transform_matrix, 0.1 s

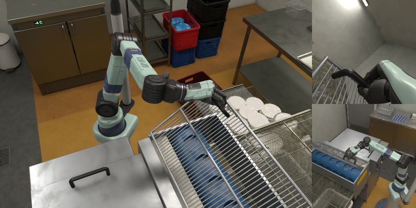R 141 567 1329, -17 66 -73, -44 61 66, 0, tips 16 43 123, 22 51 126, 7 45 124, -12 59 121, -28 61 109. Camera 814 624 2005, -63 -27 -73, -39 92 -1
matrix: -0.881 -0.440 -0.174 0.141 -0.436 0.612 0.660 0.567 -0.185 0.657 -0.731 1.329; gripper: 0.000; thumb: 0.016 0.043 0.123; index: 0.022 0.051 0.126; middle: 0.007 0.045 0.124; ring: -0.012 0.059 0.121; little: -0.028 0.061 0.109

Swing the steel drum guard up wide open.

matrix: -0.905 -0.339 -0.257 0.177 -0.409 0.526 0.745 0.531 -0.117 0.780 -0.615 1.374; thumb: 0.019 0.074 0.106; index: 0.019 0.028 0.114; middle: 0.005 0.039 0.120; ring: -0.012 0.055 0.120; little: -0.027 0.059 0.109
